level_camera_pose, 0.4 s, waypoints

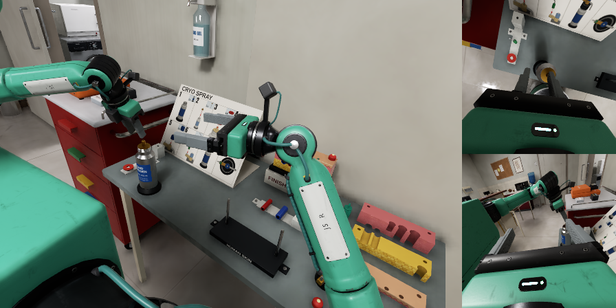R -57 230 468, -92 7 38, 38 3 92, 110. L -275 374 702, 18 93 31, 86 0 -52, 38. Base. Camera 591, 4 53 85, 100 -7 0
R486557367408507538538503592110 L431593425518593531586500448038 B500500500

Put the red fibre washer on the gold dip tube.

R485557367408507538538503592110 L415607436515594532591499459050
